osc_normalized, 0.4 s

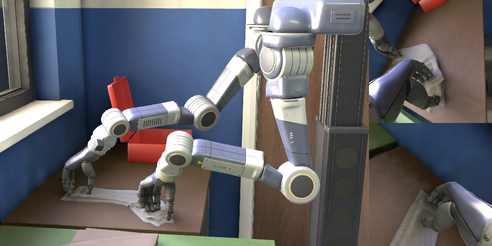R 648 26 820, 0 0 -100, 100 0 0, 40, tips 15 19 124, 21 74 125, 4 75 125, -13 75 121, -27 77 109. L 386 155 819, 0 -1 -100, -57 82 0, 49, tips 15 -15 125, 21 -79 125, 4 -79 125, -13 -79 122, -28 -81 109. Base. Camera 270 1365 1362, 4 -97 -24, -100 -5 0

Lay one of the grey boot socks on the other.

[0.032, 0.001, -0.004, 0.000, 0.000, 0.000, 0.17, 0.000, 0.000, 0.000, 0.000, 0.000, 0.000, 0.000, 0.000, 0.000, 0.000, 0.000, 0.000, 0.000, 0.000, 0.000, -0.019, 0.028, -0.002, 0.000, 0.000, 0.000, -0.02, 0.000, 0.000, 0.000, 0.000, 0.000, 0.000, 0.000, 0.000, 0.000, 0.000, 0.000, 0.000, 0.000, 0.000, 0.000, 0.000, 0.000, 0.000]
